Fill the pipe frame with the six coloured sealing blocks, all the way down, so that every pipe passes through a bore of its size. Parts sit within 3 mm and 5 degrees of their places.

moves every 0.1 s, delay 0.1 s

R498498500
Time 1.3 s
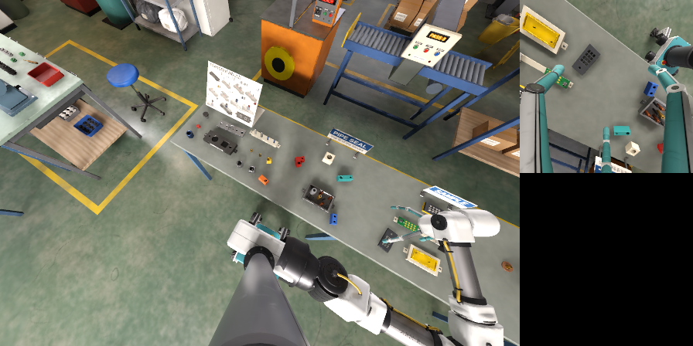C568 R657705266500600500411500546175t500404700i583548700m417548700e629643179

B496504500
B488513500
R497498499 B479523500
B475528500
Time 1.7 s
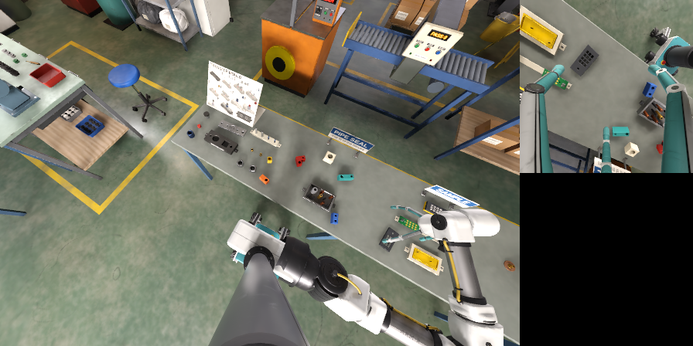C568 R654705267499600500411499546175t500404700i583548700m417548700e625643180

B479524500
B489512500
hold
hold
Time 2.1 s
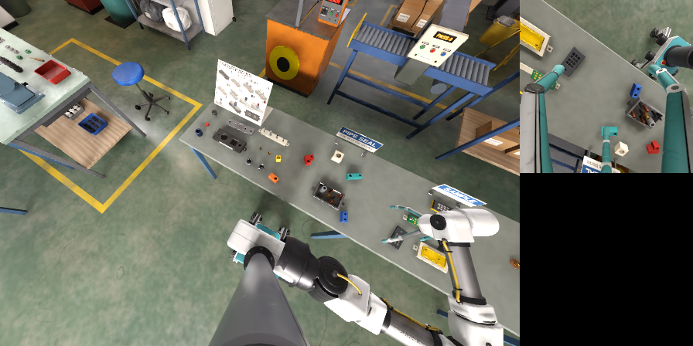C568 R659703266501600500411501546175t500404700i583548700m417548700e634643178

hold
hold
hold
hold
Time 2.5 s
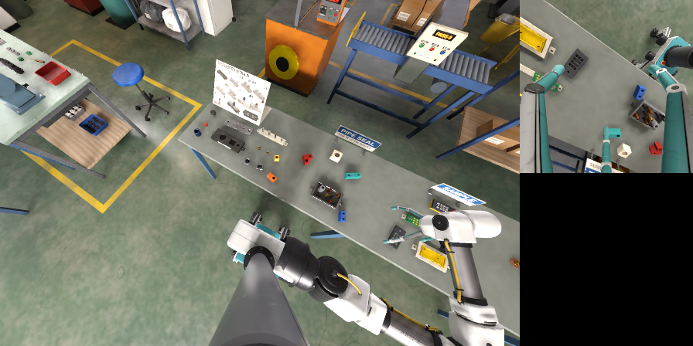C568 R657705266499600500411499547175t500404700i583548700m417548700e628643180

hold
hold
hold
hold
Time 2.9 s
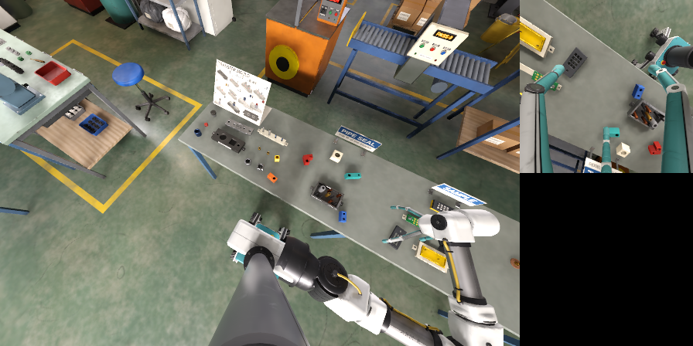C568 R657704266500600500411500546175t500404700i583548700m417548700e630643179

hold
R494502502500501500500t500505500i495497500m505497500
R489506506500502500500t500511500i491495500m509495500
R479515512500504500500t500512500i490494500m510494500
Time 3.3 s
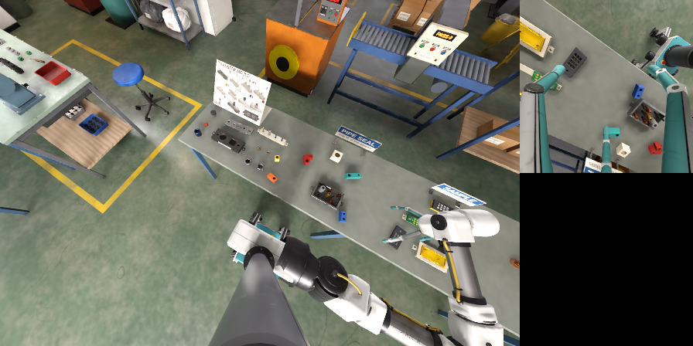C568 R656705267500600500412500547168t500409700i578545700m422545700e630643180

R470524518500506500500t500511500i490495500m509495500
R460535524500507500500t500511500i490495500m510495500
R454543528500508500500t500511500i491495500m510495500
R451552530500509500500t500511500i491494500m509495500
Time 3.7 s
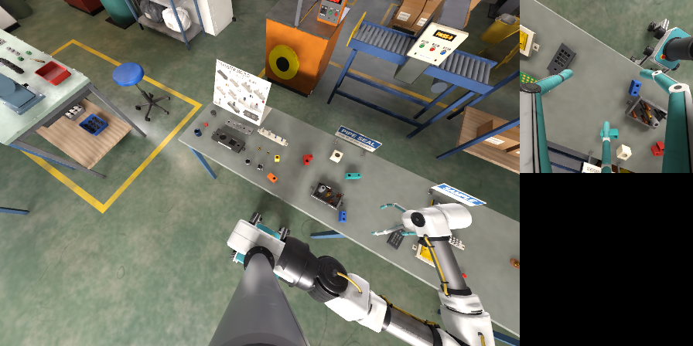C568 R645716274500600499416500554138t500425700i565538700m435538700e632645184

R451556530501510500500t500511500i491494500m509494500
R451558529501509500500t500511500i490494500m509494500
R454555527501509500500t500511500i490495500m510494500
R460547523501507500500t500511500i490494500m510494500
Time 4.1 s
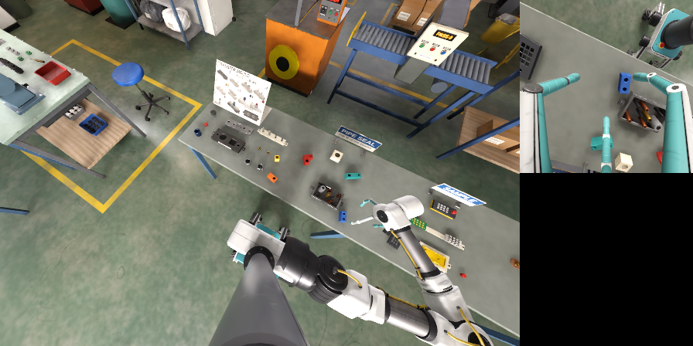C568 R631733283500600499421500562114t500437700i555532700m445532700e635651191

R469536519501506500500t500511500i490494500m510494500
R479523512501504500500t500512500i490494500m510494500
R487512506t500512500i490494500m510494500
R494505502500501500500t500501500i498499500m502499500
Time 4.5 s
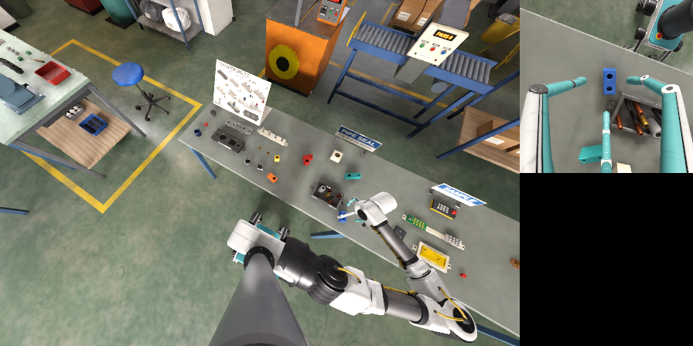C568 R620746289500600500426500567082t500454700i541524700m459524700e638661200

Rt500512498i484491498m515491498
Rt500503500i498499500m502499500
Rt500503500i496498500m504498500
Rt500498501i504502501m497502501
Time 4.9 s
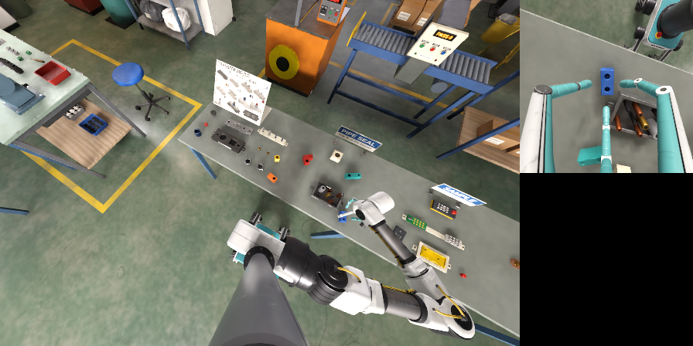C568 R620746289500600500426500567068t500460699i535520699m465520699e638661201

hold
hold
R498498500
R497497500
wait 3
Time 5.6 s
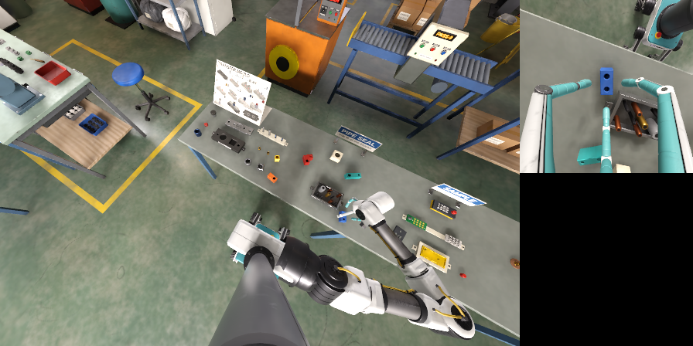C568 R620746289500600500426500567069t500460700i535520700m464520700e638661201

R498507499t500502500i498499500m502499500
R497515499t500508500i493496500m507496500
R497520499t500512500i489494500m511494500
R497519499t500512500i489494500m511494500
R499512499t500513500i489494500m511494500
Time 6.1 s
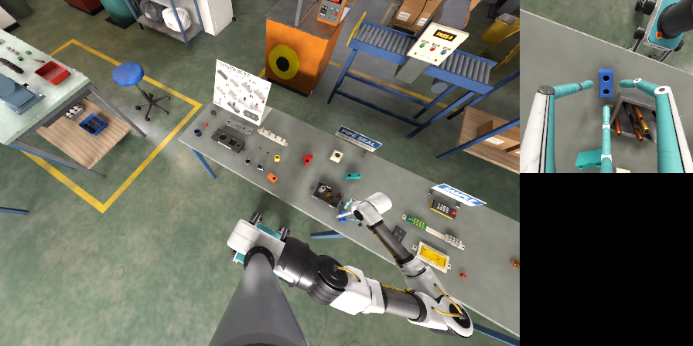C568 R619751289500600500426500567050t500469700i527516700m472516700e638663201

R499506499t500513500i489494500m511494500
R499501500t500503499i496498499m504498499
Rt500506497i492495496m509494496
Rt500512495i484490493m516490493
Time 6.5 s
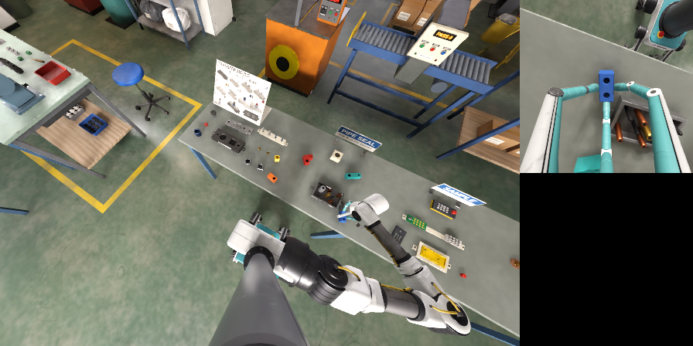C568 R619753289500600500426500567033t500478700i520512700m480512700e638664201

Rt500510496i487492495m513492495
Rt500509497i488493496m512493496
R499497500
R499492500
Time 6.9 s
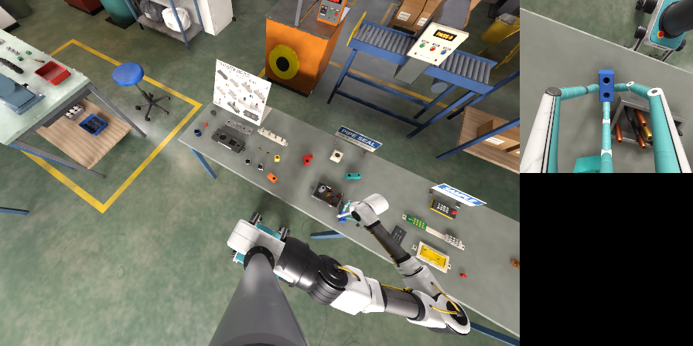C568 R619754289500600500426500567030t500479698i518511699m481511699e638664201

R498484500500499499500
R495469504500496499500
R491458509500491499500
R484457519500482500500t500509498i487492496m512492496e505497517
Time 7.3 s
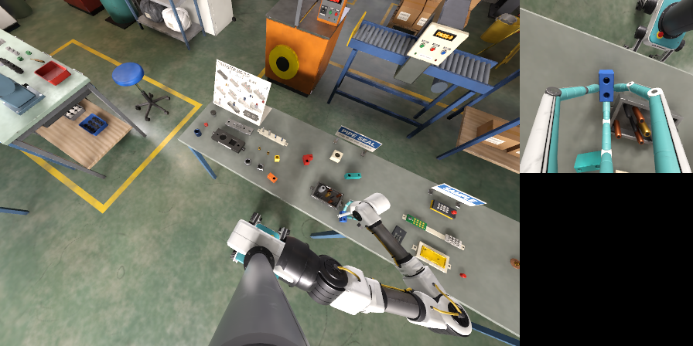C568 R619748290500600500425500566030t500479698i518511699m482511699e638662202

R476464528500472500500t500511497i485491495m515490495
R467478537500463500500t500513497i483490494m517489494
R460489541499457500500t500514496i483489493m518489493
R455497542499455500500i483489494
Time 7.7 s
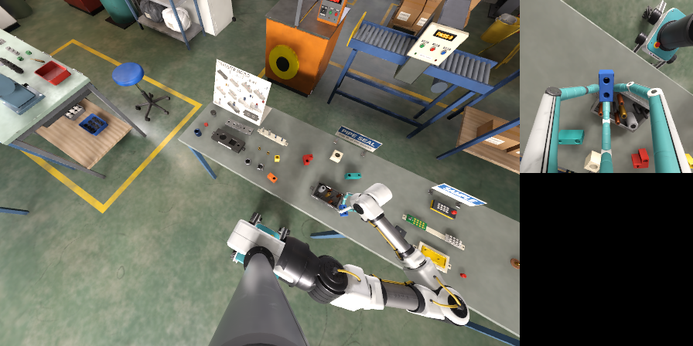C568 R613737298500600500410500543029t500479698i518510698m482510699e640664210

R453499540500454500500
R452500537500455500500
R453500532500457500500
R460501526500464500500
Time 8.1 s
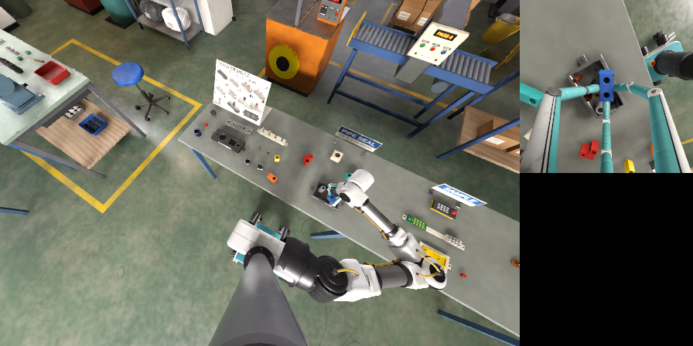C568 R596737313500600500401500485029t500479698i518510698m482510698e639674236

R468501518501471500500
R479500511501481500500
R487499505501489500500
hold
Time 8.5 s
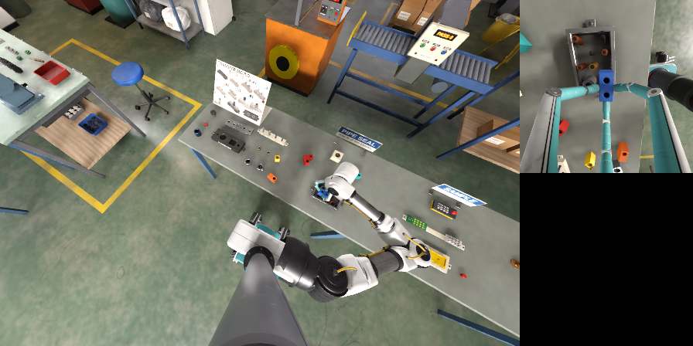C568 R587737318500600500411500455029t500479698i518510698m482510698e637677243

hold
hold
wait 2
R498501500499500500500
R498504501498500500500
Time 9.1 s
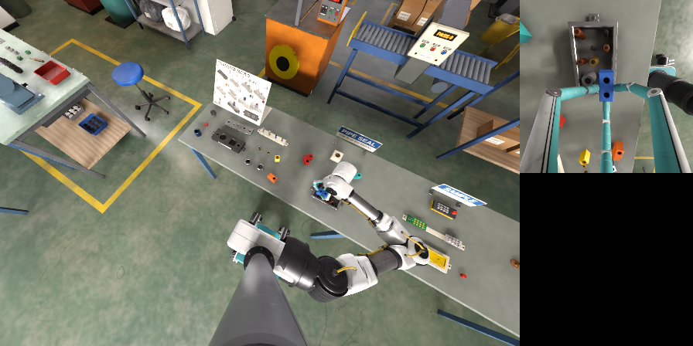C568 R585737319500600500412500452029t500479698i518510698m482510698e637677245

R498507501
R498509501
R499511500
R499513499
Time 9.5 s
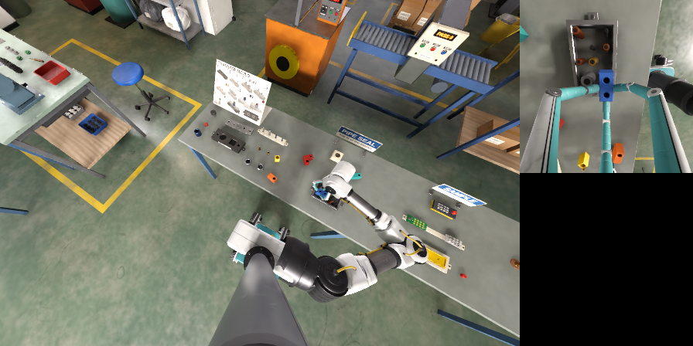C568 R585740319500600498412499452029t500479698i518510698m482510698e636679245

R499514499
R498514499
R498511499
R498508500
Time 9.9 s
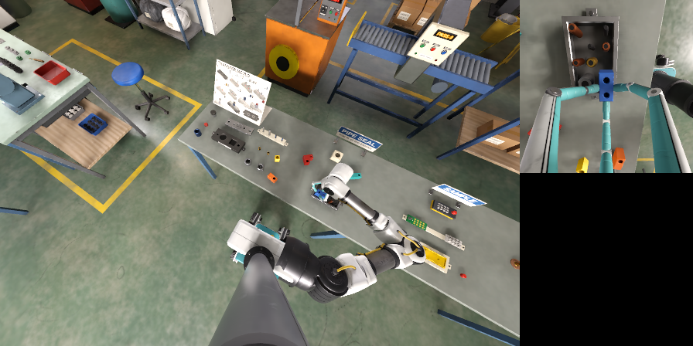C568 R585745319500600499412499452029t500479698i518510698m482510698e636680245

hold
Ri483489493m516489494
hold
hold
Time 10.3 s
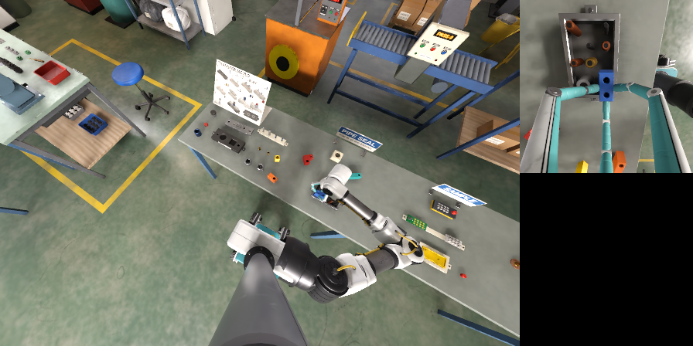C568 R585747319500600499412499452029t500479698i518510698m482510698e636681245

R499501500t500507498i491494497m509494497
Rt500501500i500500501m501500500
R499501499t500499500i501501500m499501500
Rt500499500i501501500m499501500
R498498499t500498500i501500499m498501500
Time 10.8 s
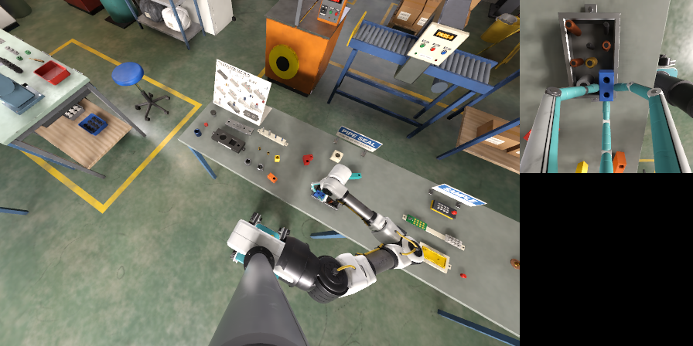C568 R585748319500600499412499452033t500477699i520511699m480511699e636682244

R498496500t500498500i502500500m498501500
R499490501500501500500t500490500i509505500m492504500
R501483504500502500500t500485501i513508501m488507501e503489502
R507476513500506500500t500482501i516510501m484509501
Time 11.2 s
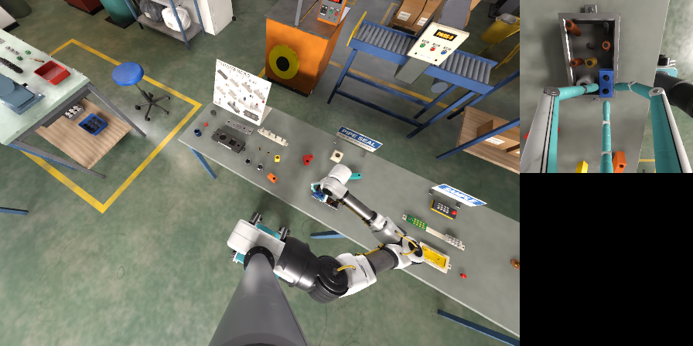C568 R585746319500600499412499452045t500470699i525514699m475514699e636681245

R514474524500511500500t500482500i516510500m483510500
R523481539500518500500t500482500i516509500m484510500
R530490551500523499500t500487500i512507500m488507500
R535498559500527499500i507504500
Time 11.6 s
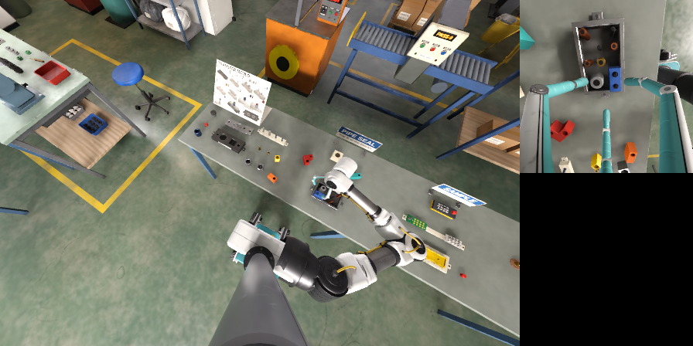C568 R591739328500600499406499465092t500447699i545526700m455526699e635678252

R538502563501529499500
R538505563501529499500
R539506563501529499500
R538508563501529499500
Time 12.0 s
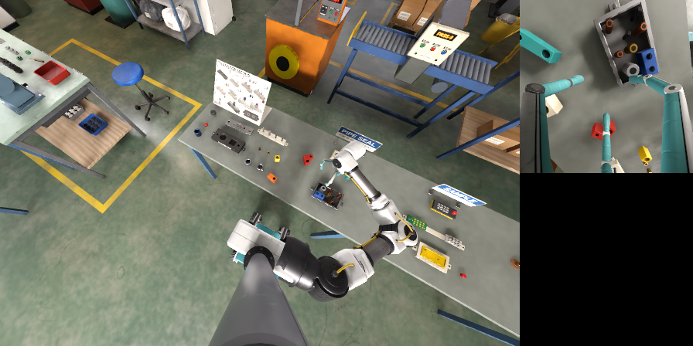C568 R604740349499600498400499498101t500443700i549528700m451528700e630678265

R538510564502529499500
R537510562502529498500
R536510558502527498500e468492550
R530508549501523498500e467489546
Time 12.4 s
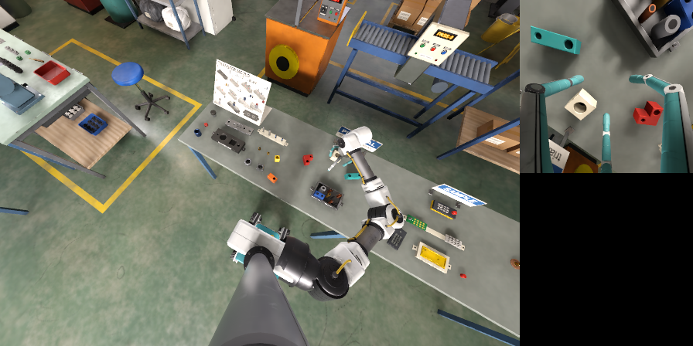C568 R617744371499600499405499531101t500443700i549528700m451528700e620677282

R524506539501518498500e470487538
R515503525501512498500e477492527
R508501514501507499500
R503499505501503499500
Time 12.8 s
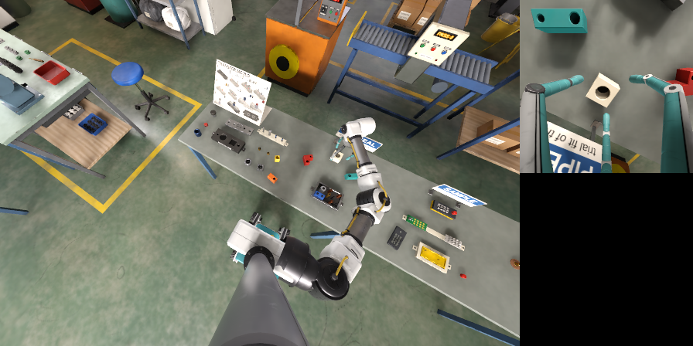C568 R625747382500600499413500549101t500443700i549528700m451528700e613674291

hold
hold
R498499499
hold
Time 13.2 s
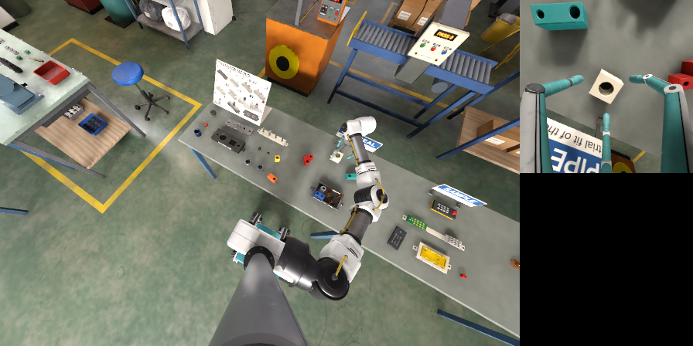C568 R626747384500600500414500552101t500443700i549528700m451528700e611674293

hold
hold
R498506499t500506500i495497500m505497500
R498514499501500500500t500511500i490495500m509495500
R498519499t500512500i490494500m510494500
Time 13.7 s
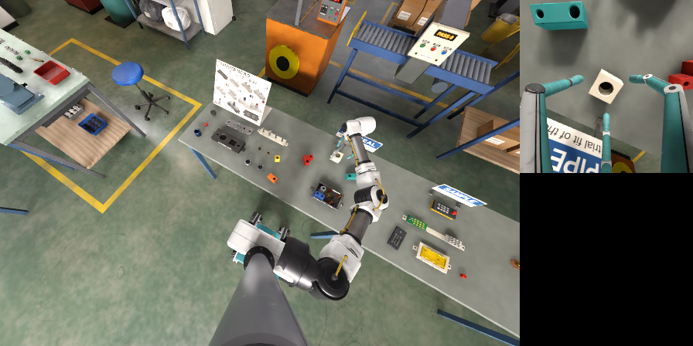C568 R626748384500600500414500552096t500446700i547527700m453527700e611675293

R498517500t500512500i490494500m510494500
R498511499t500512500i490494500m510494500
R498506499t500512500i490494500m510494500
Rt500510500i490494500m501500500
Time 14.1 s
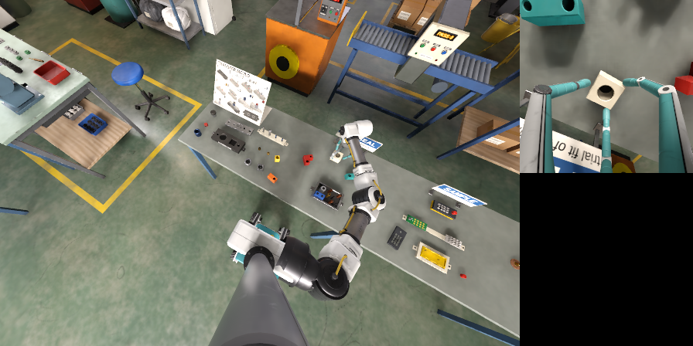C568 R626754384500600500414500551066t500462700i534520700m465520700e610677292

Rt500503499i495497499m507497499
Rt500508497i487493496m515492496
Rt500514496i479488494m524486494
hold
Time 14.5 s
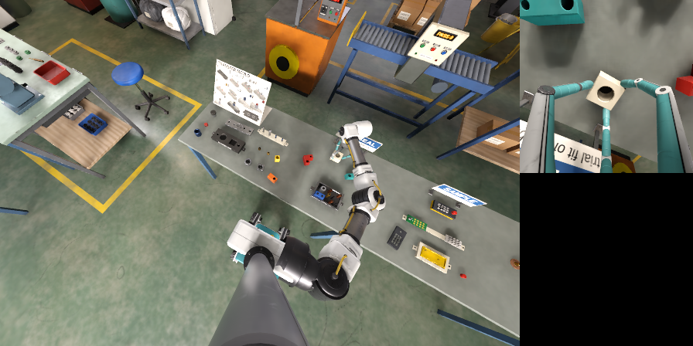C568 R626754384500600501414500551063t500465699i533519700m465519699e610677293

Rm521489495
Ri481490495
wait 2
R498492499
R498484498
R495468493
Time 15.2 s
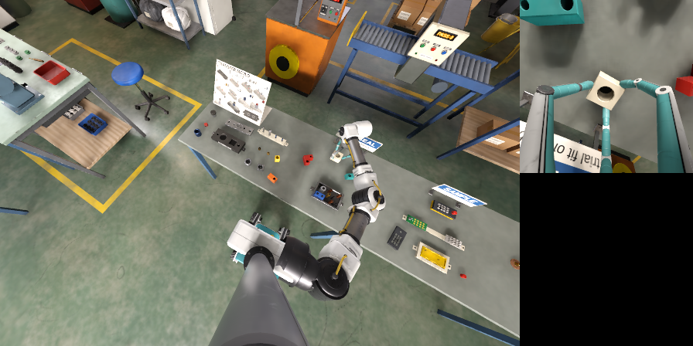C568 R626753384500600500414500551060t500465699i531518699m467518699e610677292

R490457485
R482456469
R474464454e535499457
R466478439
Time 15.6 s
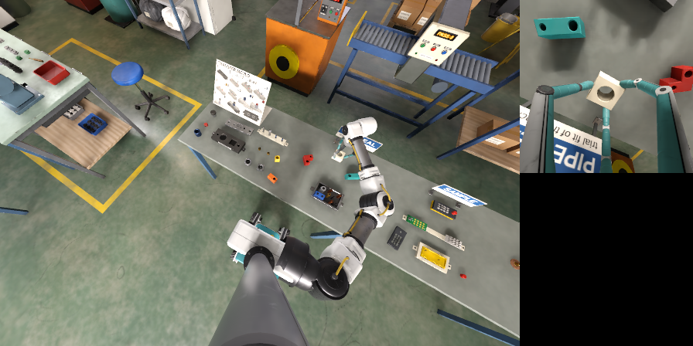C568 R622741378500600501414500552060t500465699i531518699m467518699e616675287

R461489430
R457497425
R456499424
R456501426
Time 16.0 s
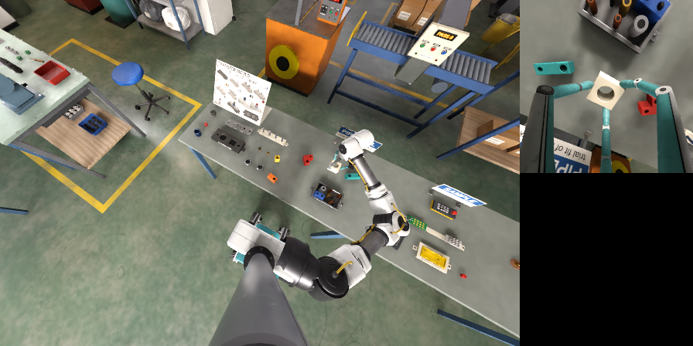C568 R608737352501600501414500552060t500465699i531518699m467518699e630679264

R459501430
R465502441
R472501453e509500469
R481501469e506498480
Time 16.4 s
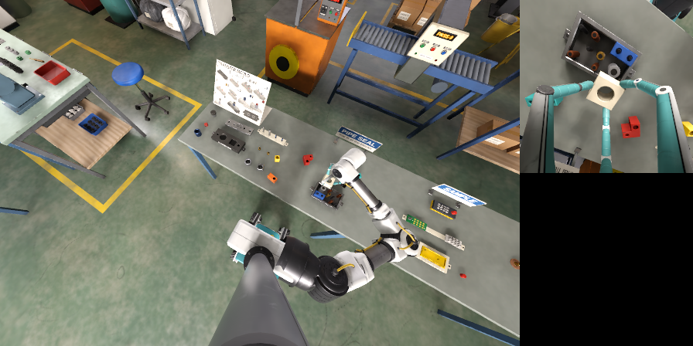C568 R596738332501600501414500552060t500465699i531518699m467518699e634682250

R488500483
R494500492
R497499497499500501500
hold
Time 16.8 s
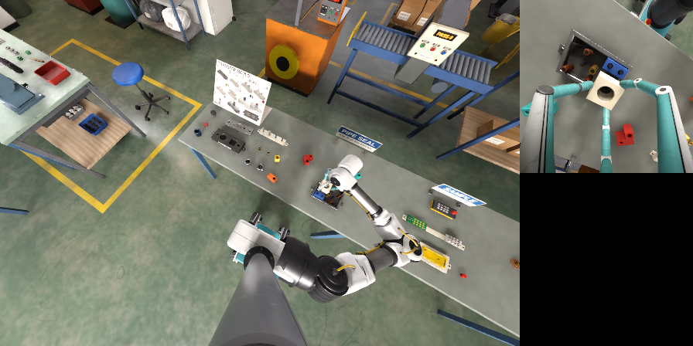C568 R593738327500600501414500552060t500465699i531518699m467518699e635681247

hold
hold
R499501501
R499503501
R499507501
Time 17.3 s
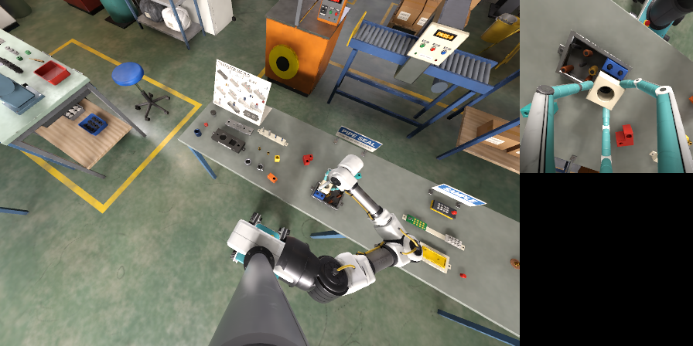C568 R593738327500600500414500551060t500465699i531518699m467518699e635681247

R499509500
R498511499
R498512499
R499513500
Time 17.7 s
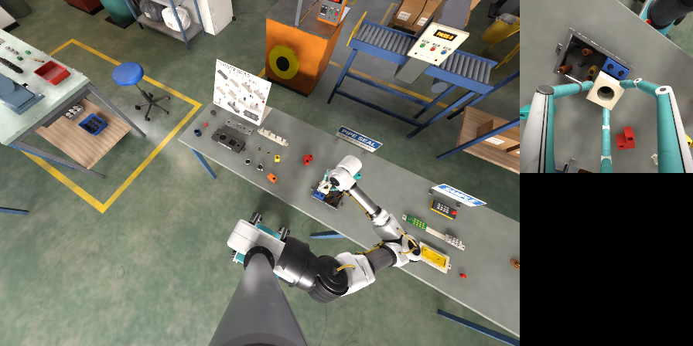C568 R593742327500600500414500552060t500465699i531518699m467518699e635682247

R499514500
R499512500
R499510500m519488495
hold
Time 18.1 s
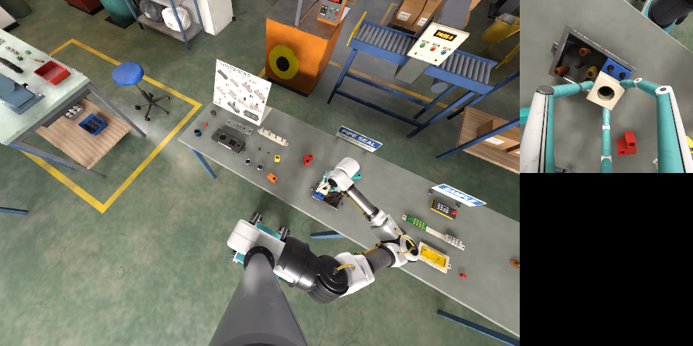C568 R594747327500600500414500551060t500465698i532518699m467518699e634685246

hold
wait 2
R499500500t500507499i490495498m511494498
R499501500t500499500i499500500m501500500
Ri501500500m499500500
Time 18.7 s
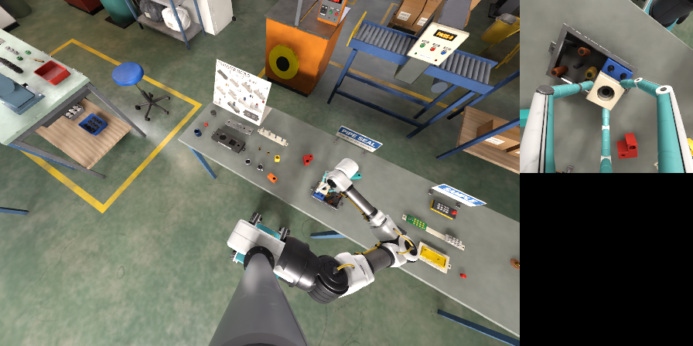C568 R594748328500600500414500551062t500465699i533518699m466518699e634685246

Rt500498500i501501500m499500500
R498498499t500498500i501501500m499501500
R499495499t500497500i501501500m498501500
R500489500500501499500t500492500i506504500m494504500
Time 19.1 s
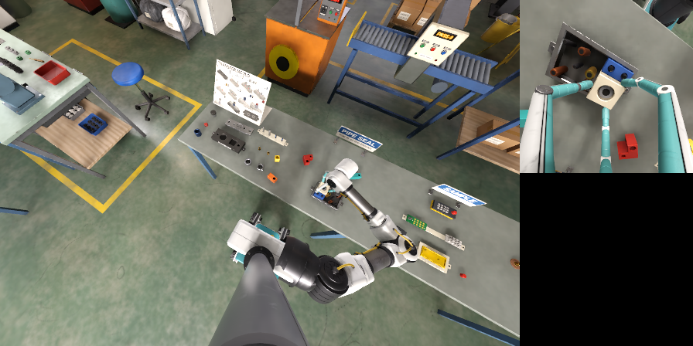C568 R593748327500600500414500551066t500462699i535519699m464519699e634685246

R503483502500502499500i505504500m496504500
R512476506500504500500
R523473511500507500500t500498501
R540479518500512500500
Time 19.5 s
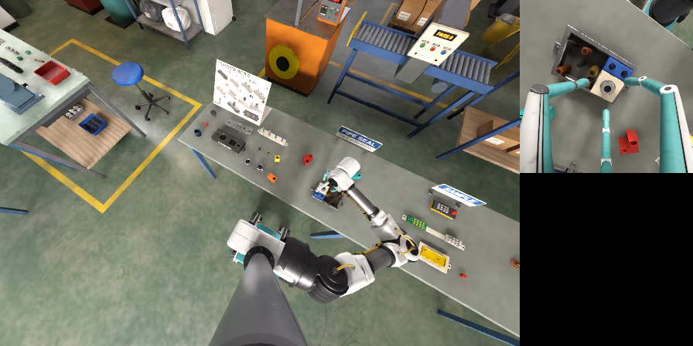C568 R596743329500600500416500554079t500455699i540523699m460523699e635682247

R552489524500516500500
R561500528500519500500
R565505530500520500500
R565510530501520499500
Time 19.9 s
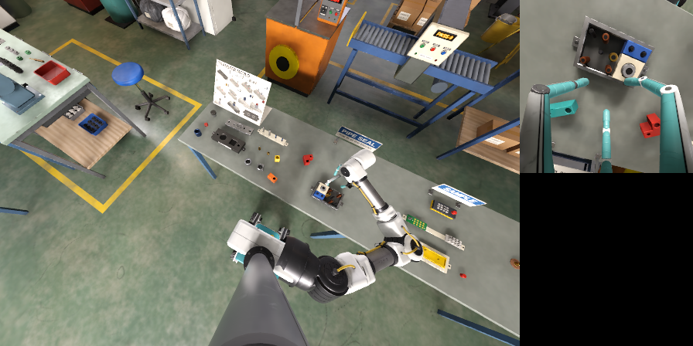C568 R611739336500600500425500566079t500454700i540523699m460523699e635680248

R561513528501518499500
R551514524501515499500
R541512519501512498500
R525508512500508498500
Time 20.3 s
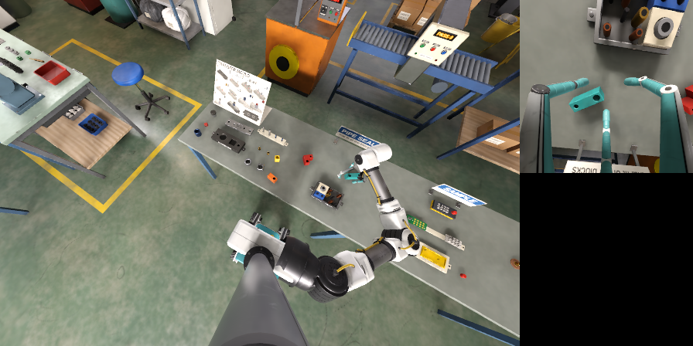C568 R634744346499600500443500582079t500454700i540523699m460523699e633680255

R514504506500505498500
R504501502
hold
R499499500501500500500
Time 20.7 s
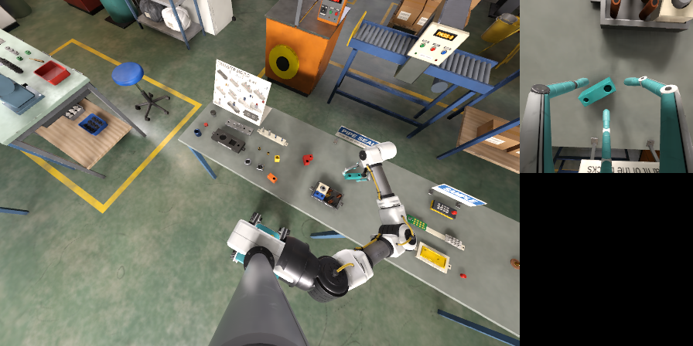C568 R640746349500600500448500585079t500454700i540523699m460523699e632680257

hold
hold
R498508499t500503500i498499501m502499501
R498516499t500508500i493496501m507496501
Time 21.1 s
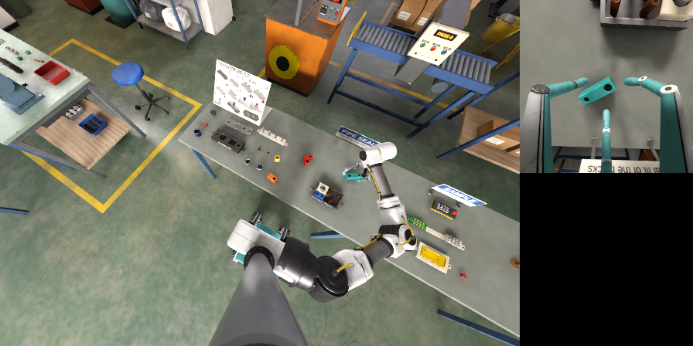C568 R640746349500600501448500585079t500454700i540523699m460523699e632681257

R498521499t500512500i490494500m510494500e498505501
R498518500500500500500t500512500i490494500m510494500
R498512500t500512500i489494500m511494500
R498506500t500512500i490494500m510494500
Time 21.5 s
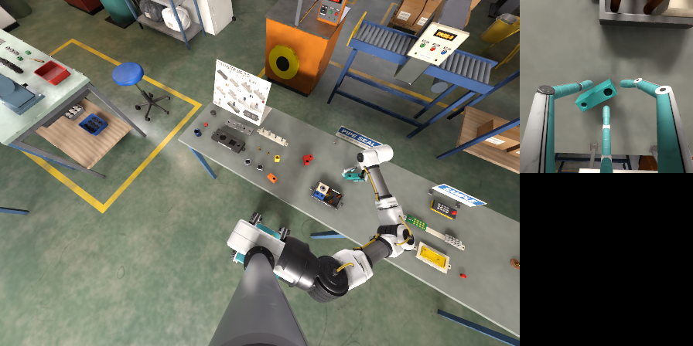C568 R639753349500600500448500585055t500467700i530517700m471517700e631682257

Rt500513500i489494500m511494500
Rt500511500i489494500m511494500
Rt500504499i495497499m506497499
Rt500509496i489493495m512492495
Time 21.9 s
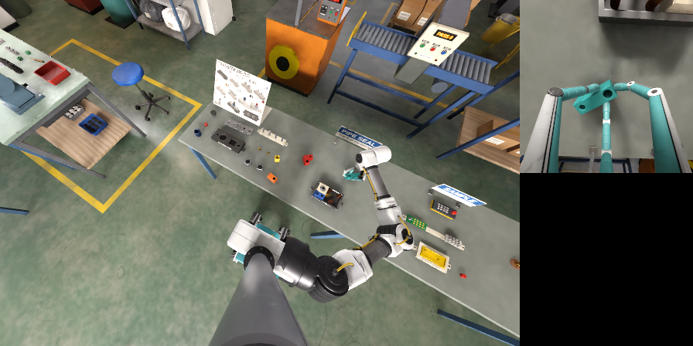C568 R639754349500600500448500585031t500479700i519511700m480512701e631683257

Rt500515494i481489492m520487491
Rt500516494i481489492
hold
R499497499
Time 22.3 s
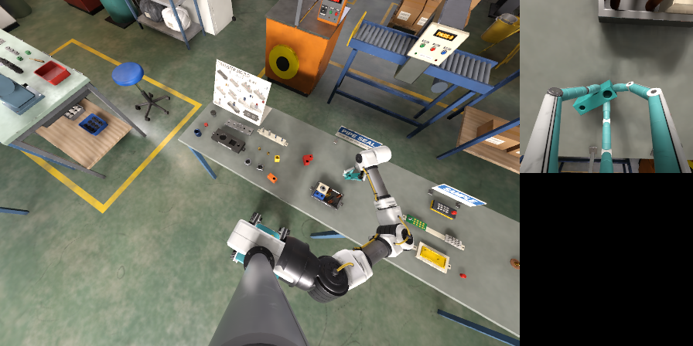C568 R639755349500600500448500585028t500481699i518510699m482511699e631683257

R499492499t500514496
R498483499500501500500
R497469497500505500500
R494457494500511500500
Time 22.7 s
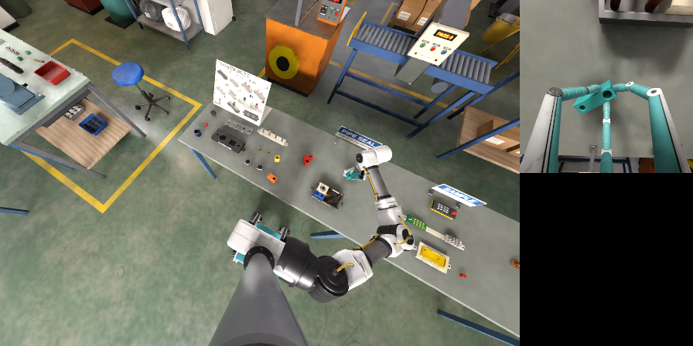C568 R639752349500600500448500586028t500481698i517510698m482511699e632681256

R491456488500522500500
R486463482500533500500
R483478476500543500500
R481489472500550500500
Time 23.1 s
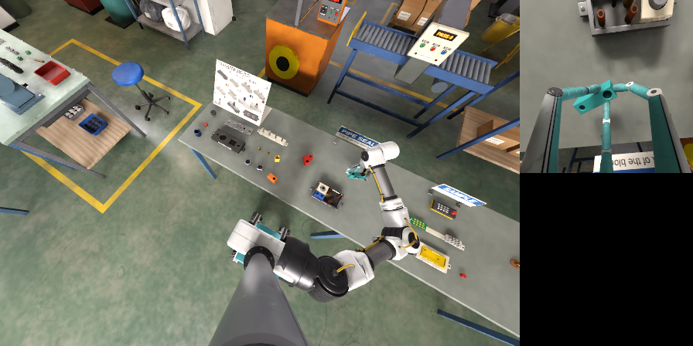C568 R637740345500600501467499595028t500481698i517510698m482511699e634679254

R479496470499554500500i482490494m519487493e505505474
R479498470499556501500
R479499470500557501500
R479500470500557500500
